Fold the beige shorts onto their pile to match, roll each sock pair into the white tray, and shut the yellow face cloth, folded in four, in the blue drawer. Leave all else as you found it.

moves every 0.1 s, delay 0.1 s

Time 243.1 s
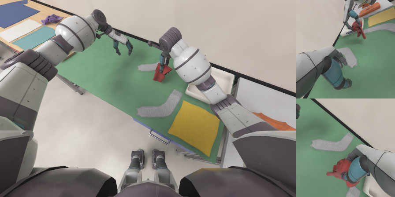C563 R529636380488595472537530588018t522539653i530578655m506578655e602619298 L453636424500600500400500492056t521480653i530404655m506403654e387574323 E500563

R536487500497501501500e543468501
R538489500497502502500e546464499
R539492499496502502500e543467495
R540495499496502502500e534477489
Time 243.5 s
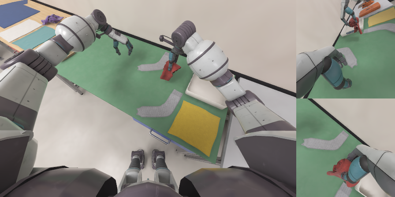C563 R543631380486594469538534586018t522539653i530578655m506577655e618608298 L453636424500600500400500492056t521480653i530404655m506403654e387574323 E500563

R542497500497501502500e528486484
R544499499497501502500e526489481
R547502498497501501500
R548500499497501501500
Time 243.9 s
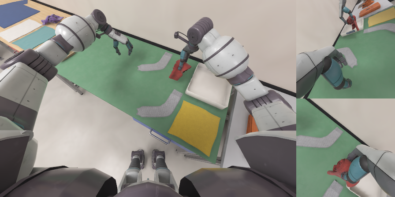C563 R560629379483592464539539583018t522539653i530578655m506577655e631600292 L453636424500600500400500492056t521480653i530404655m506403654e387574323 E500563

R550500499497501501500
R550501498497501502500
R550501497497501502500
R550501498497501501500
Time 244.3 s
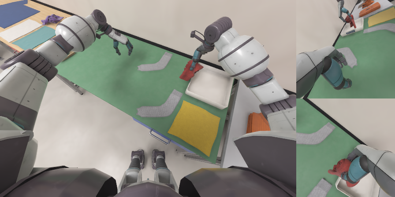C563 R580630378481590461539544581018t522539653i530578655m506577655e641595283 L453636424500600500400500492056t521480653i530404655m506403654e387574323 E500563

R549501499497501501500
R548501498497501501500
R547502498497501501500
R545501500497501501500
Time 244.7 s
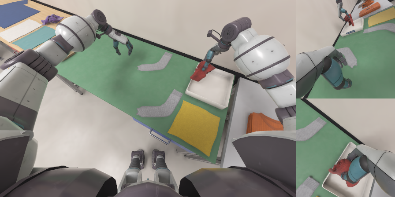C563 R601630377478588457539548578018t522539653i530578655m506577655e648590276 L453636424500600500400500492056t521480653i530404655m506403654e387574323 E500563

R543502500497501501500
R541502500498501501500e510488493
R539504500497501501500e508489494
R536506501497502501500
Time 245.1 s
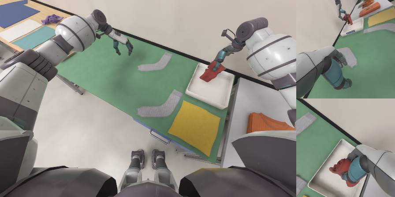C563 R619631376476585454539552576018t522539653i530578655m506577655e653586272 L453636424500600500400500492056t521480653i530404655m506403654e387574323 E500563

R533510502497502501500
R531515502497501501500
R528519502498501501500
R526520502498501501500
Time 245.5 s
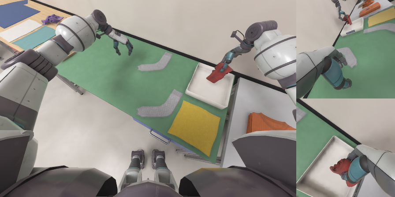C563 R633635377473582450540557572018t522539653i530578655m506577655e654584272 L453636424500600500400500492056t521480653i530404655m506403654e387574323 E500563

R524520502498501501500
R522519502498501501500
R519518502498501500500
R516516501498500500500
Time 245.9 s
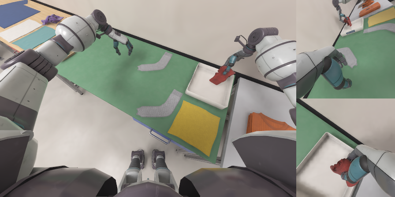C563 R643643378470580448539560569018t522539653i530578655m506577655e653585273 L453636424500600500400500492056t521480653i530404655m506403654e387574323 E500563

R508513499499500500500
R502511497
R497512495499500500500
R497512493
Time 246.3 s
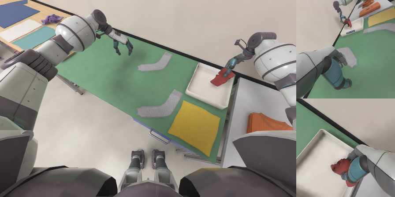C563 R647649377469579446539562568018t522539653i530578655m506577655e651587274 L453636424500600500400500492056t521480653i530404655m506403654e387574323 E500563

R496513492499500501500
R495513491498500501500
R494513490498500502500
R493511489498500502500
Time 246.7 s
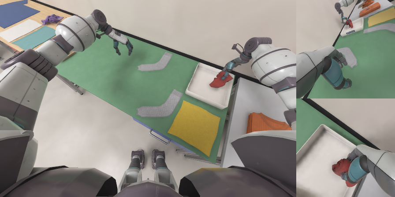C563 R646654374469577444539564567018t522539653i530578655m506577655e651589272 L453636424500600500400500492056t521480653i530404655m506403654e387574323 E500563

R493510488497500502500
R492509487497500502500
R493509487497500502500
R493509486497500501500
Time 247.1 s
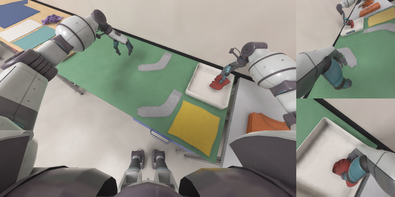C563 R642658369466574442537567564018t522539653i530578655m506577655e651590270 L453636424500600500400500492056t521480653i530404655m506403654e387574323 E500563

R492510487497500501500
R492509487498500501500
R493508488498500502500
R494507489
